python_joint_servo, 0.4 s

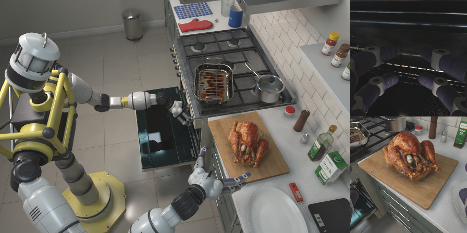R joints 63 50 -35 86 -85 59 -113, 950 -381 1149, 63 67 -39, 72 -70 -4, 202, tips 30 -117 234, 29 117 234, -29 116 235, -29 -117 235. L joints 18 17 -4 72 -144 43 79, 923 460 480, 73 -20 -65, 11 98 -18, 39, tips 29 32 234, 29 -32 235, -29 -32 235, -29 32 235. Torso joints 569. Camera 694 -1031 2351, 3 63 -77, 100 -9 -3
right.servo_j([1.093, 0.865, -0.607, 1.506, -1.492, 1.022, -1.968])
right.gripper.move(0.202)
right.move_thumb(0.030, -0.117, 0.234)
right.move_index(0.029, 0.117, 0.234)
right.move_middle(-0.029, 0.116, 0.235)
right.move_ring(-0.029, -0.117, 0.235)
left.servo_j([0.315, 0.301, -0.072, 1.264, -2.512, 0.753, 1.378])
left.gripper.move(0.039)
left.move_thumb(0.029, 0.032, 0.234)
left.move_index(0.029, -0.032, 0.235)
left.move_middle(-0.029, -0.032, 0.235)
left.move_ring(-0.029, 0.032, 0.235)
torso.move(0.569)

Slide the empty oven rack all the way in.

right.servo_j([1.090, 0.866, -0.606, 1.507, -1.490, 1.020, -1.969])
right.move_thumb(0.030, -0.117, 0.235)
right.move_index(0.029, 0.117, 0.235)
right.move_ring(-0.029, -0.116, 0.234)
left.servo_j([0.360, 0.295, -0.080, 1.202, -2.510, 0.734, 1.359])
left.gripper.move(0.042)
left.move_thumb(0.029, 0.036, 0.236)
left.move_index(0.029, -0.033, 0.235)
left.move_ring(-0.029, 0.033, 0.235)
